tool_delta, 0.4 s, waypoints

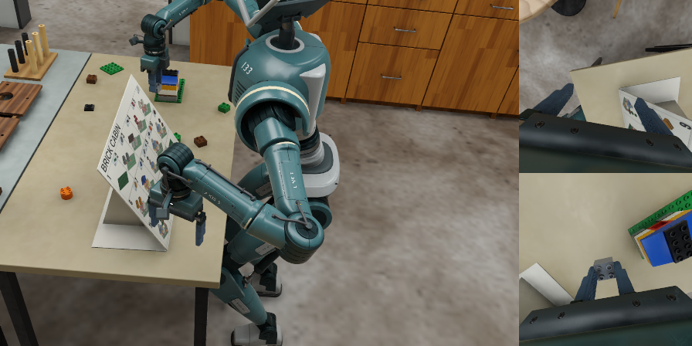R -257 928 1508, 0 100 -1, 31 1 95, 30. L -106 904 843, 1 100 0, -90 1 43, 110. Base. Camera 1802, 6 64 76, 100 -10 0

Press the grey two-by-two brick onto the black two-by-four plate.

R522593461499501469490 L500500500 B500500500
